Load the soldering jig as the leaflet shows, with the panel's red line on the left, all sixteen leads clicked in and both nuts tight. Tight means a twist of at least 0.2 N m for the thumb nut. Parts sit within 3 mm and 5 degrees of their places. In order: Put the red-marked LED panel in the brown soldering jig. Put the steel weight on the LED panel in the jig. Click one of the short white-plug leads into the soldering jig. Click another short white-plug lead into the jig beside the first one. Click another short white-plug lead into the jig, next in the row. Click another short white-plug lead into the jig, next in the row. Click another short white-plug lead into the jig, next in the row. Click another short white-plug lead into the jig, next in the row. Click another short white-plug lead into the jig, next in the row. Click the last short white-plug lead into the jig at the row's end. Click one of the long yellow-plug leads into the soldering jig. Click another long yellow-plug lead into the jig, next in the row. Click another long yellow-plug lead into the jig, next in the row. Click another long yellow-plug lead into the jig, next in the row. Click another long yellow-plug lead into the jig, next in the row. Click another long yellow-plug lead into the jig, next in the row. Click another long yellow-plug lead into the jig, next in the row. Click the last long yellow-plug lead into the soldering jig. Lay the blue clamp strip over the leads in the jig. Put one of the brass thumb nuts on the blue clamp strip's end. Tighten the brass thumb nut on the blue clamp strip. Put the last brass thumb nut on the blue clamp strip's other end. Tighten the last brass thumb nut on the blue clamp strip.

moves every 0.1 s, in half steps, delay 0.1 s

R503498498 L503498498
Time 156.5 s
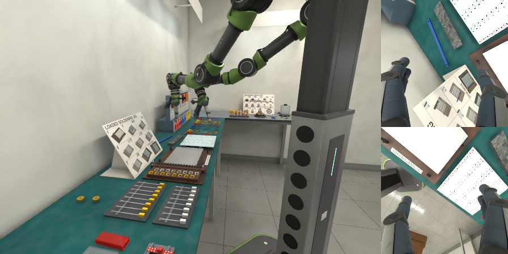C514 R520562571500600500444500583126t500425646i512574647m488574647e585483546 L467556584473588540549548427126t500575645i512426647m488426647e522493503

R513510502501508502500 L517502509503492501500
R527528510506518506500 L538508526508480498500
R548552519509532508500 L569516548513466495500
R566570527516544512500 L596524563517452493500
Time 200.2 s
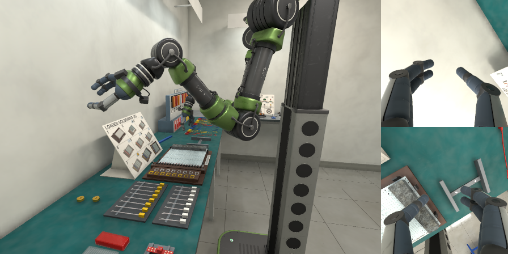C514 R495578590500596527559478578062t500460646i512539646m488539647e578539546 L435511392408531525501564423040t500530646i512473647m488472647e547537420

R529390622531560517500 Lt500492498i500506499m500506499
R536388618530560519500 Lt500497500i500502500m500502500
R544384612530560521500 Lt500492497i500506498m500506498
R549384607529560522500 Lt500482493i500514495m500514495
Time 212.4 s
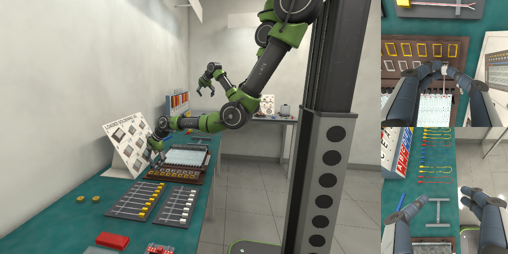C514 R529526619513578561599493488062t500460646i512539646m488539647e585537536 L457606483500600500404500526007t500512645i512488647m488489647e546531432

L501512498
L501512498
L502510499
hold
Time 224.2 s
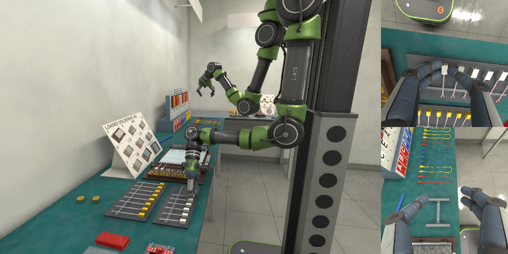C514 R529526619513578561599493488062t500460646i512539646m488539647e585537536 L503612430500600500484500401009t500514645i512488647m488488647e582540409

L503476497t500490495i500506497m500507496
L502458499t500491496m500507497
L502450501500502500500t500491496i500508497m500508497
L493450511500508500500t500492497
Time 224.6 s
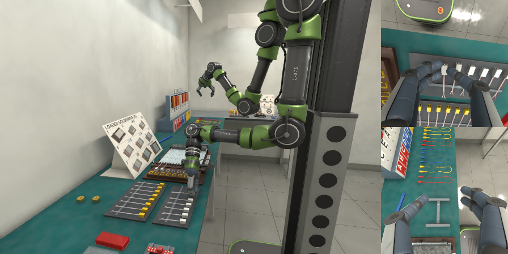C514 R529526619513578561599493488062t500460646i512539646m488539647e585537536 L504608430500600500484500401007t500512644i512488646m488488646e583540409

L485458525500518500500
L472472544500540500500
L463484561500560500500
L452492578500580500500
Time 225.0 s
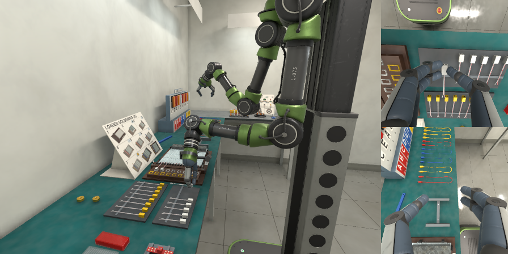C514 R529526619513578561599493488062t500460646i512539646m488539647e585537536 L501602435500600500471500404007t500512644i512488646m488489646e582540409

L445496591500590500500
L441496598501596502500
L438498601501598502500
L437498603501600502500
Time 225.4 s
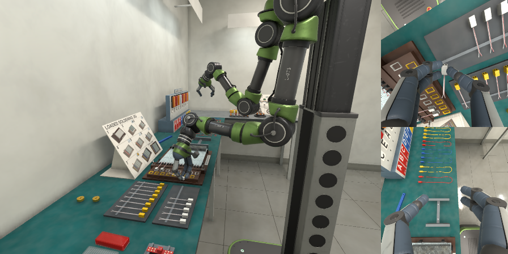C514 R529526619513578561599493488062t500460646i512539646m488539647e585537536 L492601450501600500428500430007t500512644i512488646m488489646e576540413

L437498603502600501500
L437498603502598501500
L438498600502596501500
L446500585503588503500
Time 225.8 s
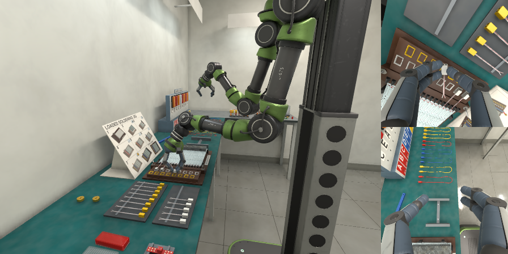C514 R529526619513578561599493488062t500460646i512539646m488539647e585537536 L481601467501600499402501479007t500512644i512488646m488489646e569539419

L457504567503576503500
L469514548504554501500
L479520534502532501500
L486518521
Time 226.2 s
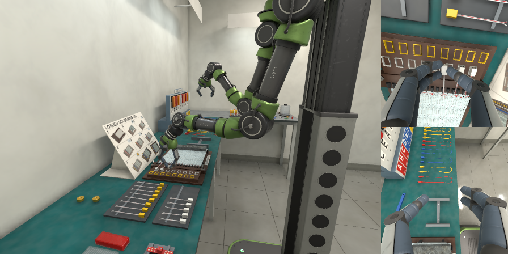C514 R529526619513578561599493488062t500460646i512539646m488539647e585537536 L474603478500600499402500519007t500512644i512488646m488489646e562537424

hold
hold
hold
L503500497502500501500
hold
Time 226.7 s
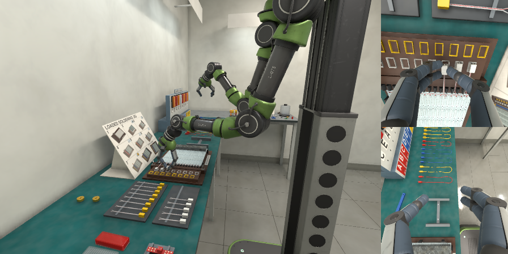C514 R529526619513578561599493488062t500460646i512539646m488539647e585537536 L473605480500600500403500523007t500512644i512488646m488489646e559536426

hold
L498502499500504500500
L496504499500508500500
L496506499
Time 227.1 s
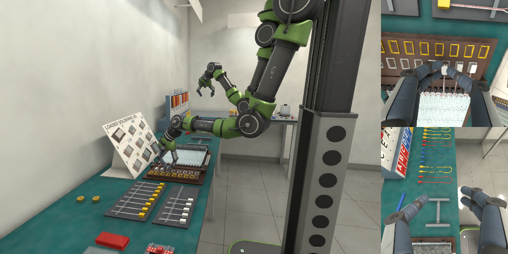C514 R529526619513578561599493488062t500460646i512539646m488539647e585537536 L473605480500600500403500523007t500512644i512488646m488489646e559537425

L500508500
L502508499
L502510499
L501512498
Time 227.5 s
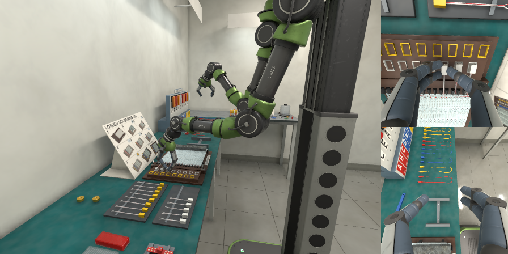C514 R529526619513578561599493488062t500460646i512539646m488539647e585537536 L472606480500600500404500526007t500512644i512488646m488489646e559536426

L501514498
hold
hold
hold
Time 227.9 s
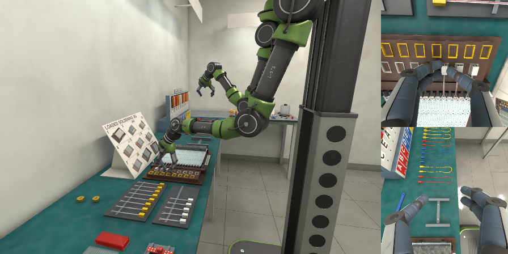C514 R529526619513578561599493488062t500460646i512539646m488539647e585537536 L472608480500600500404500526007t500512644i512488646m488489646e558536426

L502500499t500494498i500506498m500506498
L502494499t500498499i500502499m500502499
L502484499t500501500i500499500m500499500
L503474495t500502500i500498500m500498500
L508466484500492500500
